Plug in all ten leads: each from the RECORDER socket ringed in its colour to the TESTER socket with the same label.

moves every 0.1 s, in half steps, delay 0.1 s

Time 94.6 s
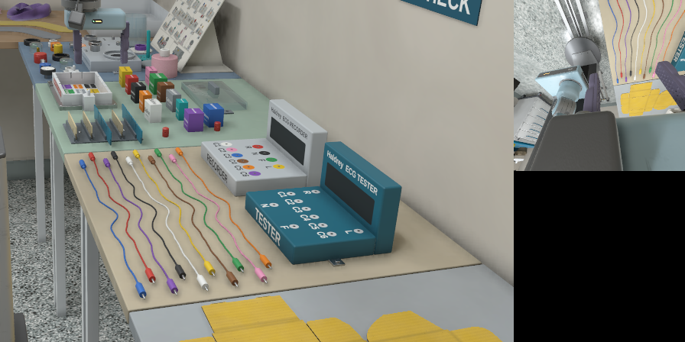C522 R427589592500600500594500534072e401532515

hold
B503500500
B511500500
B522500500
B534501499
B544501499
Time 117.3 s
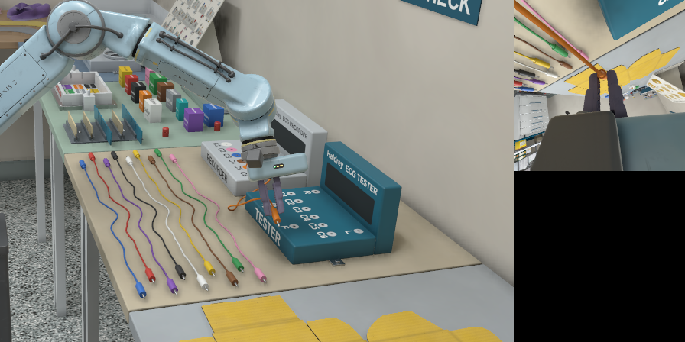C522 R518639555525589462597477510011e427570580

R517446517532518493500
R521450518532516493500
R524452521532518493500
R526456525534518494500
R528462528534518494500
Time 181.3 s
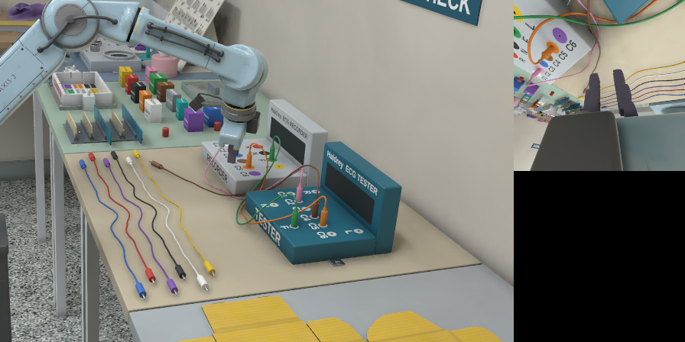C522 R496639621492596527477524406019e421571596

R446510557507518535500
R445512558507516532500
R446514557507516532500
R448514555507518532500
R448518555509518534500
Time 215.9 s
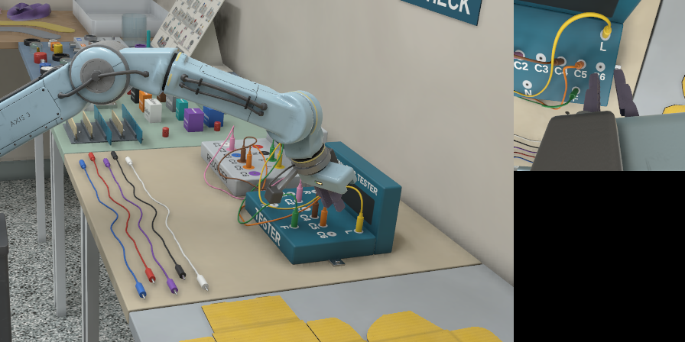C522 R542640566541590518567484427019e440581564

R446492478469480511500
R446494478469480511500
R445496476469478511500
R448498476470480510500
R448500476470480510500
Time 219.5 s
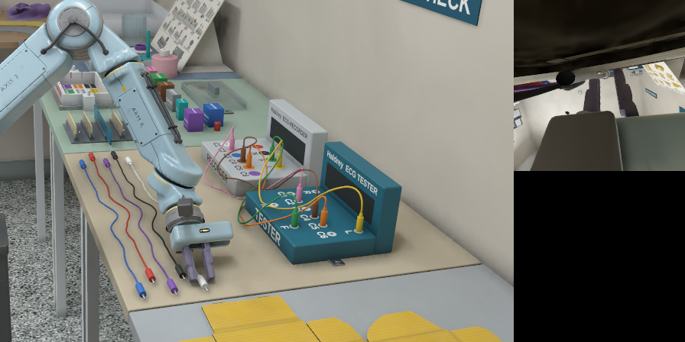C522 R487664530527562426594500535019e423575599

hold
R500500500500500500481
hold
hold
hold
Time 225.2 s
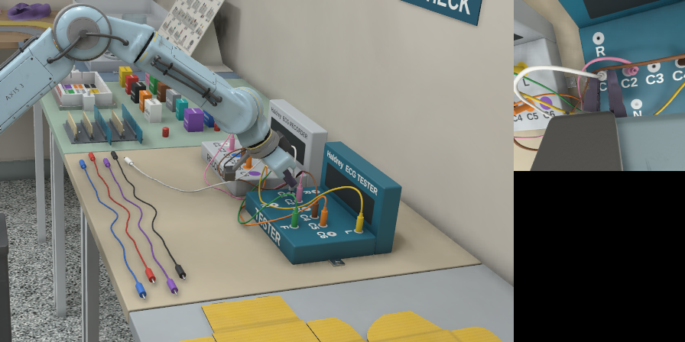C522 R529650613558578522535499406010e427574589

R500528500
R500532500
R500528500
R500522500
R500510500
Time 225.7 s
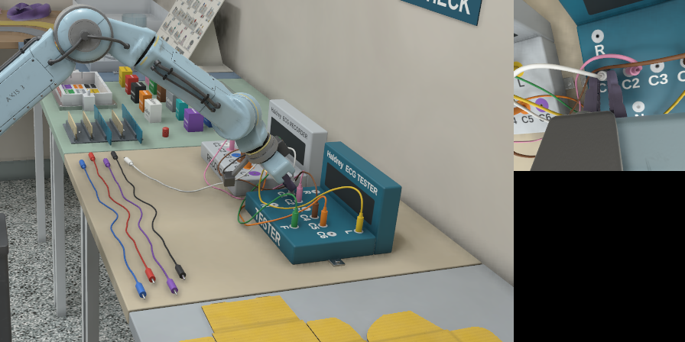C522 R529652613559578522535500406010e428574588

R500500500
R500496500
hold
hold
R500496500500500500510
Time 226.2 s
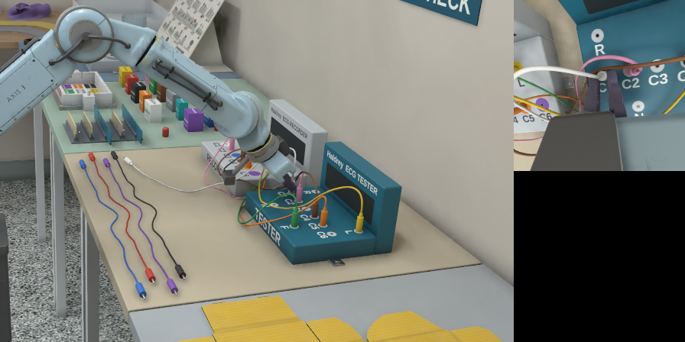C522 R529652613557579522535500406010e428574589

R500496500500500500509
hold
hold
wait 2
R484486499501504504500
R467470499504508510500
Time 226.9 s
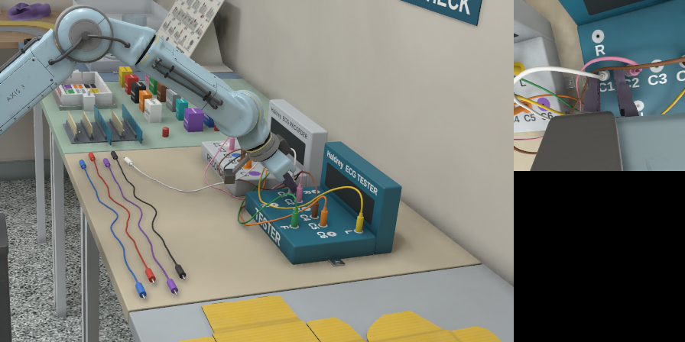C522 R529651613557579522535500407019e428574589

R446458509507514518500
R436460516509518528500
R434466521510520530500
R439476521510520530500
R441484526510520532500
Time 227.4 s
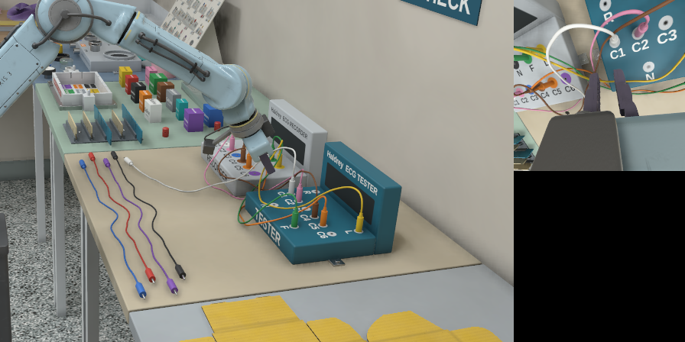C522 R514641616543588521519513403019e416566594

R442488527510520532500
R442492530511520531500
R439494530511520531500
R442498530510520530500
R442498530510520530500
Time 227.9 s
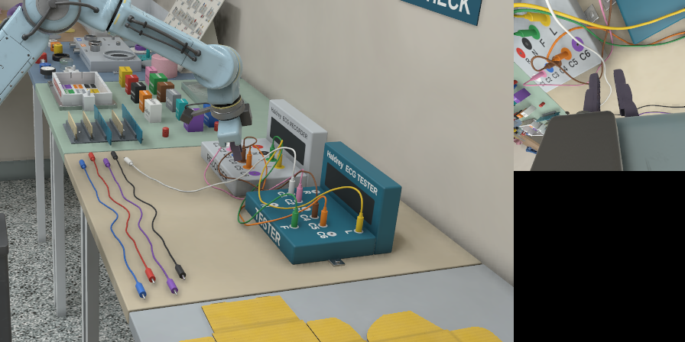C522 R498639623521595524495525403019e411564596

R441500531510520532500
R444502531511518531500
R442504533510518530500
R442504533510520530500
R442506533511520531500
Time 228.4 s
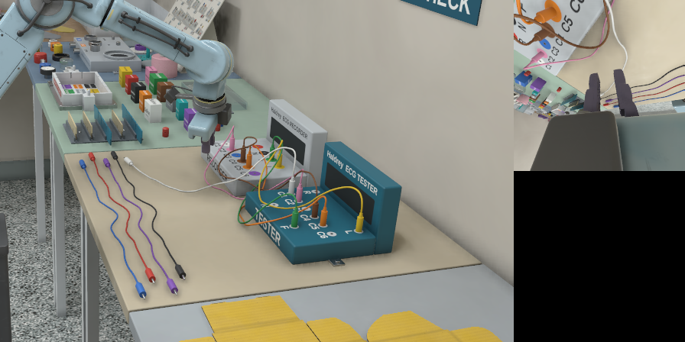C522 R482639632500595531469529409019e408562598

R445510533511520531500
R445510533510520530500
R445512533510520530500
R445512533511520531500
R448516533511520531500
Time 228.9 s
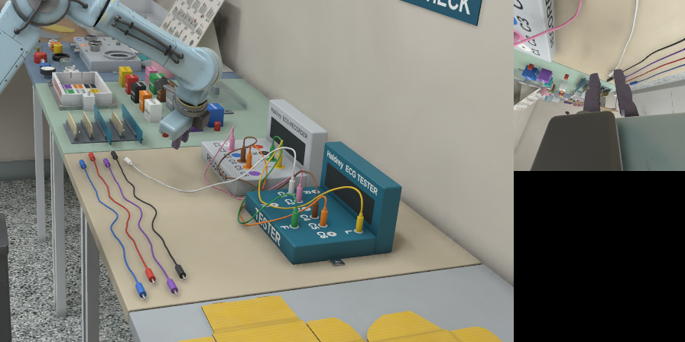C522 R467641641481588543444526421019e406562599

R449518531510518530500
R449520531510518530500
R452524531510520530500
R455530531510522530500
R458534531510520530500
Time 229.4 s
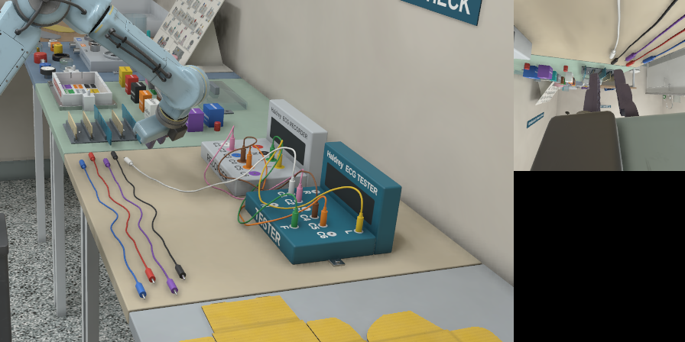C522 R454647650467576556425515435019e406563601

R462536530510518530500
R470538524510516527500
R477536520509514520500
R486528514504508513500
R493518507503504506500
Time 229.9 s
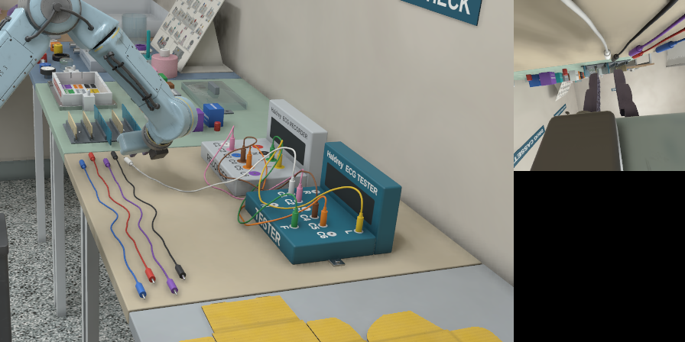C522 R445657657460563567414501449019e410568605

hold
R500502500500500500500
hold
hold
hold
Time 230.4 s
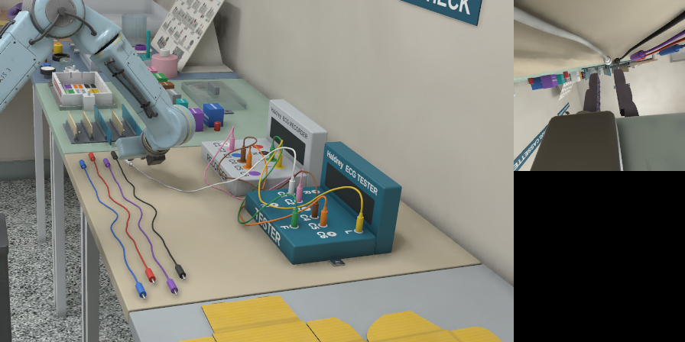C522 R445658657460561568414500449019e410569606

R487510513
R477520523500502500500
R476524527
R485520521
R490514516
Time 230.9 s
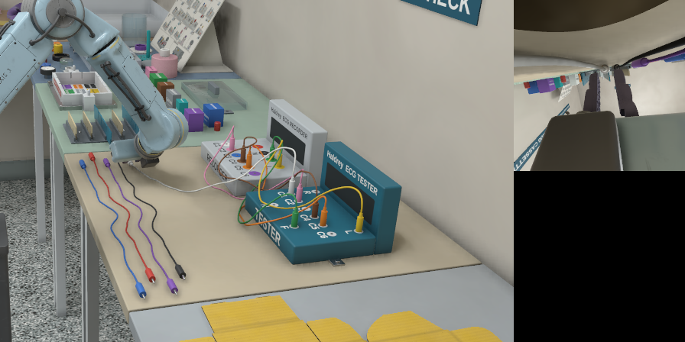C522 R441663662461561568413500450019e409570610

R496506507
R499502504
hold
R500500500
R500500497500500500481
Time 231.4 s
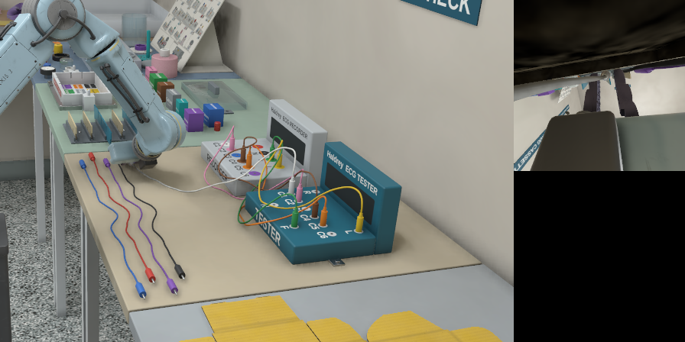C522 R440664664461561568413500450019e409571610

hold
R500500500
hold
hold
hold
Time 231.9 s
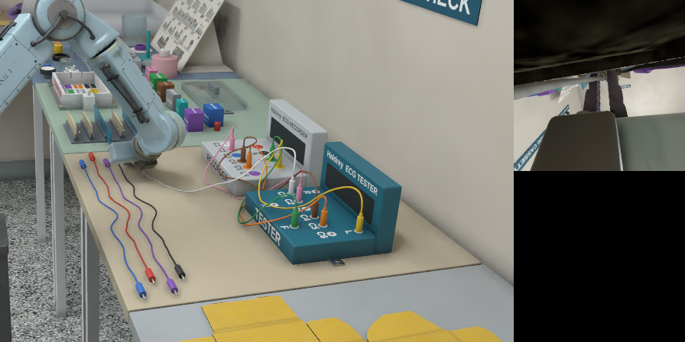C522 R440664663461561568413500450011e409571610

R501478501497496494500
R504452501496492487500
R510428504494486480500
R516420507491482475500
R520420508489480469500
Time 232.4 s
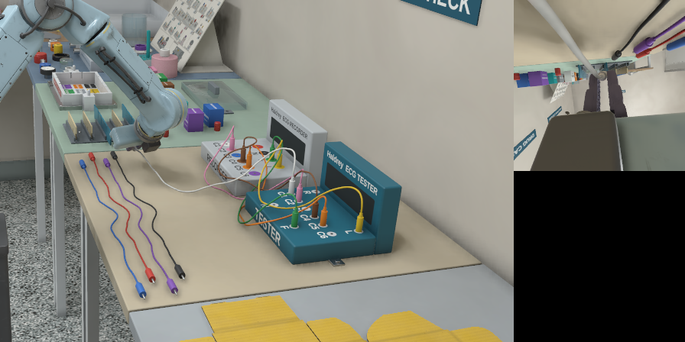C522 R442650664463570562419509442011e402564607

R523430508489480469500
R528438511490480470500
R533440513490480470500
R535444513489480469500
R537448514490480470500
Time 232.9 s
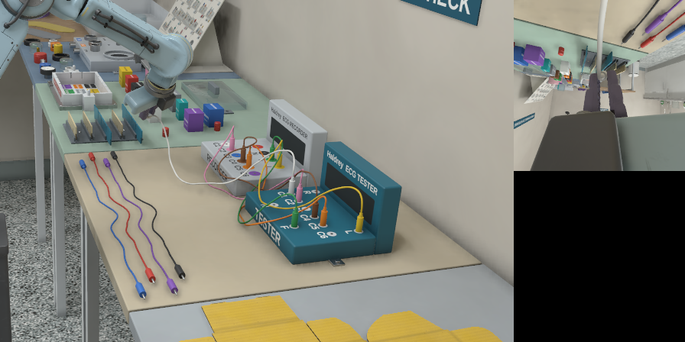C522 R449634667473583549434522428011e396561606

R541452515490480470500
R547458515490480470500
R550462518490480470500
R550466518490480470500
R552474518490480470500
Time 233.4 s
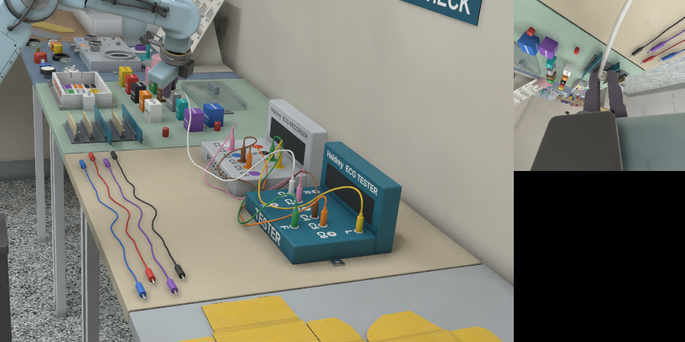C522 R463621671492593535460529413011e398564610

R554480520490480470500
R558486521490480470500
R559492520490480468500
R558500518490480468500
R557504520490480470500
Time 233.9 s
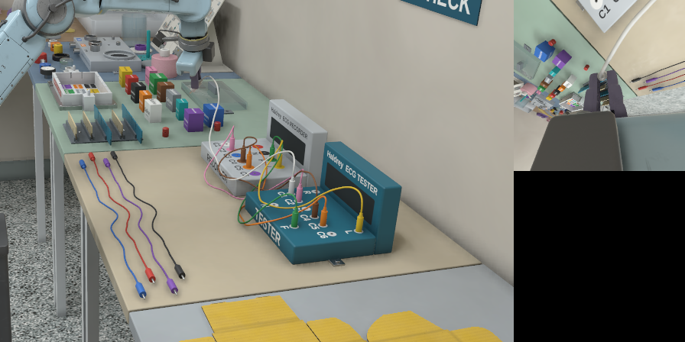C522 R478618677513596526486528405011e404573617

R557510520490480470500
R554518520490480470500
R547528518491480469500
R541538515491480469500
R528548511490480470500
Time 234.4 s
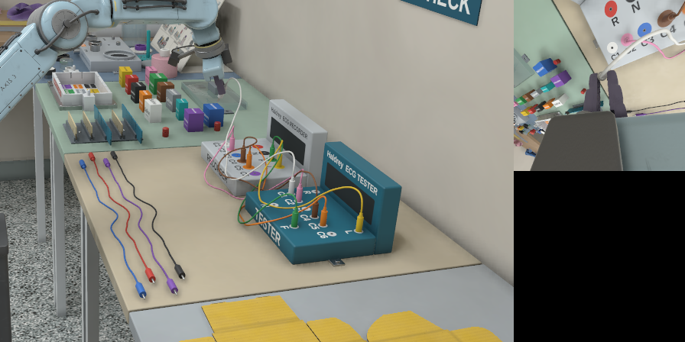C522 R491623681532592522508520402011e408580621

R514558508489480469500
R503564506490480468500
R494564503490480470500
R494558500491484475500
R496548499494488480500
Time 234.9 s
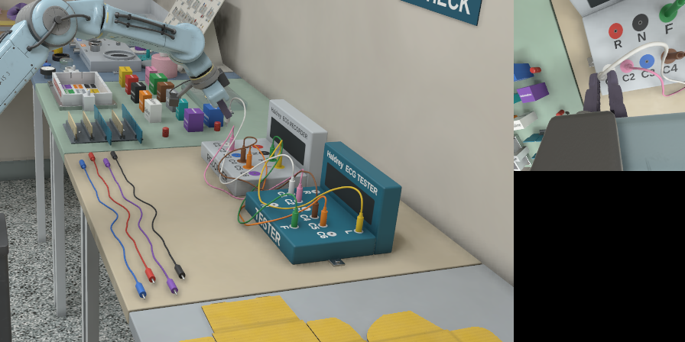C522 R493640683554581521532504405011e400579626

R496534499497492489500
R497522500499496496500
hold
R500504500
hold
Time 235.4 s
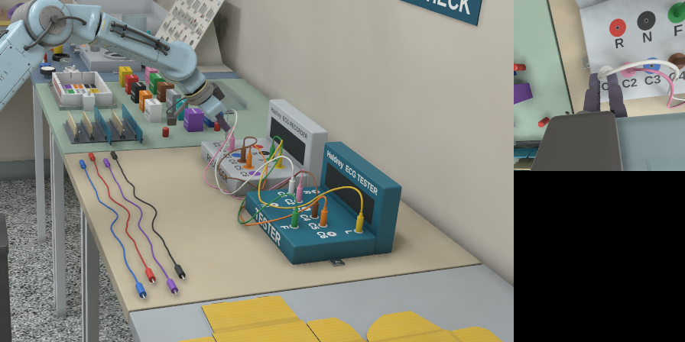C522 R493646682557579522536500407011e399580628

R500500500
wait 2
R501506499
R506512497
R504514499
R501512499
R499512499
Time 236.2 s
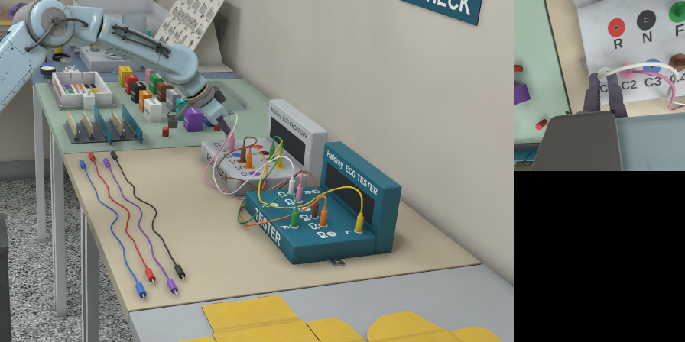C522 R493648682557579522536501407011e400581628

R500516500
R500520500
R500524500
R500526500
R501530501
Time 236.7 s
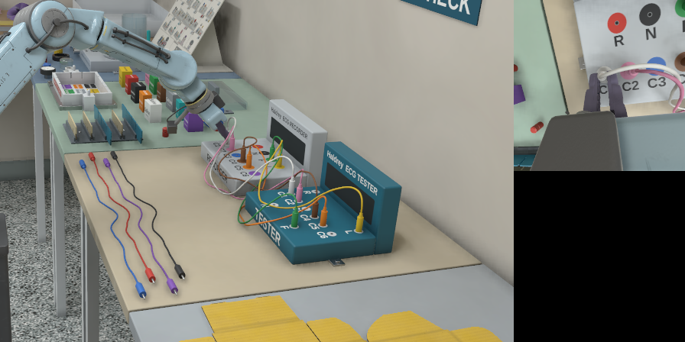C522 R493651682558578523536501407011e400582629

R500526500
R500524500
R500512500
R500500500
R500498500
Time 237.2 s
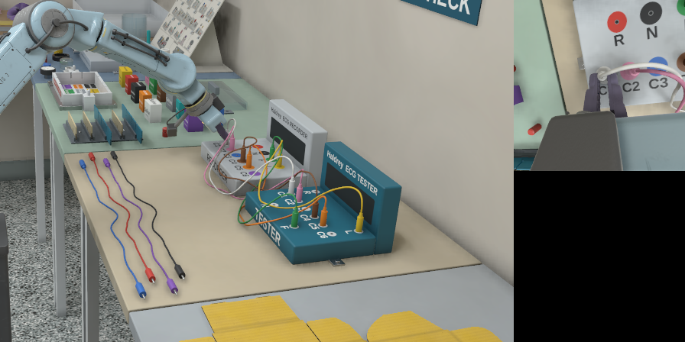C522 R493651682558578523536500407011e400582629

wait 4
R499496501
hold
hold
R500496500500500500510
R500496500500500500508
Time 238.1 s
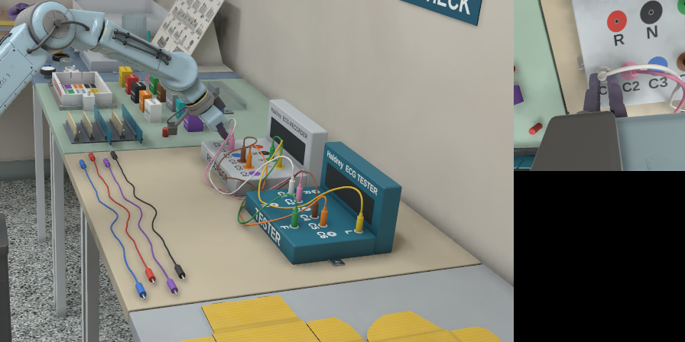C522 R493651682557579522536500407011e400582629

hold
hold
hold
hold
R500500500
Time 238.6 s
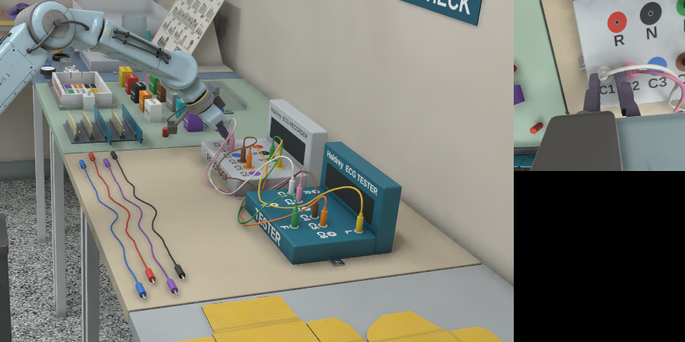C522 R493651682557579522536500407019e400582629

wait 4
R500502500
hold
hold
hold
R487486493496496501500
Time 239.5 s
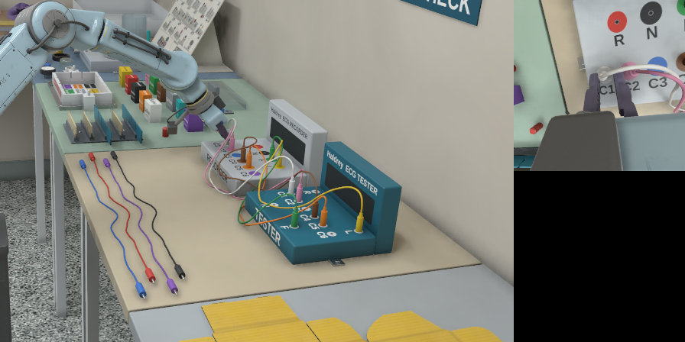C522 R493651682557579522536500407019e400582629

R474470480489492503500
R467458459482486507500
R469460438475482511500
R473466422473478513500
R476476417473478513500
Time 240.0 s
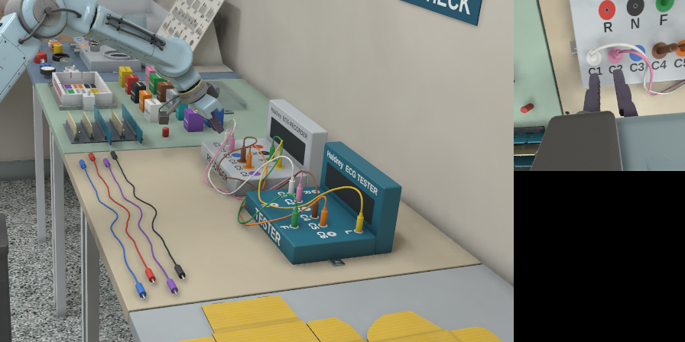C522 R486643672550585516546489412019e397570619

R483484412470478513500
R484488411470478513500
R486492410470480513500
R487492408472480511500
R488496410473480513500
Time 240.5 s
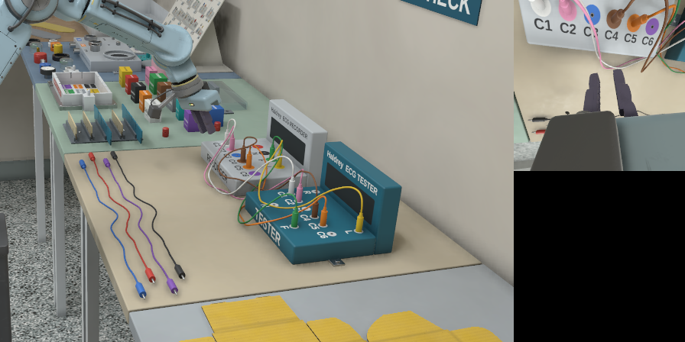C522 R481639648538593501565474428019e396562608

R488498410473480513500
R490500411472478511500
R490500408472478511500
R491502410472480511500
R491502407470480513500
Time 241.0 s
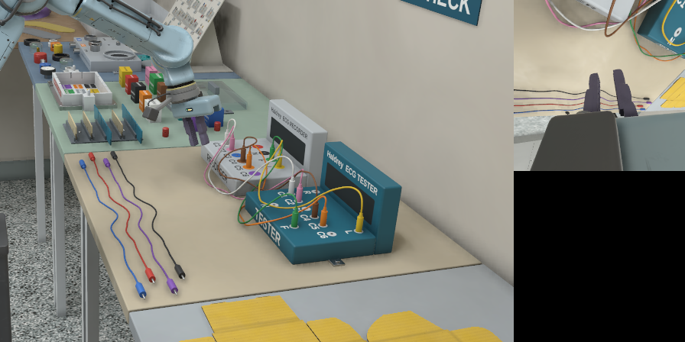C522 R478638624529594484580467450019e396557599

R491504407470480513500
R493504408473480513500
R493506408473478513500
R493508408472478511500
R493510411472480511500
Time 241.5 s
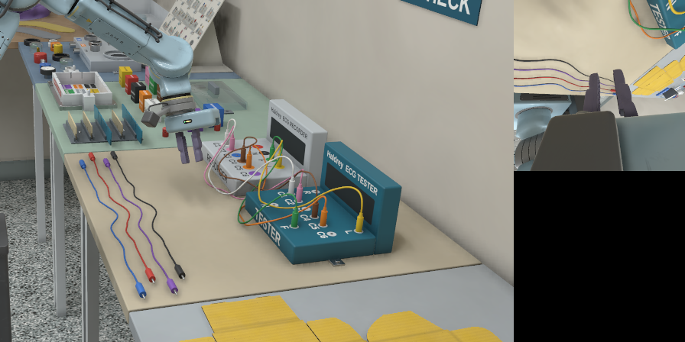C522 R476639601523592467591468474019e396555595

R494510410472480511500
R493512408470480513500
R494514412472480511500
R495518411472478511500
R495522411472478511500
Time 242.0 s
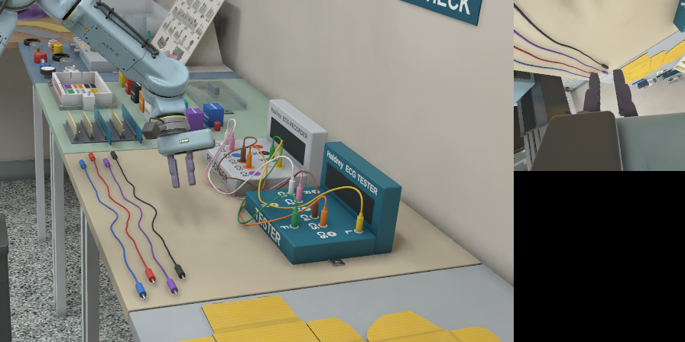C522 R474643574522582447597476502019e397554592

R495524414473478513500
R497528415473480513500
R498534419472480511500
R500538432472480511500
R501538448476482510500
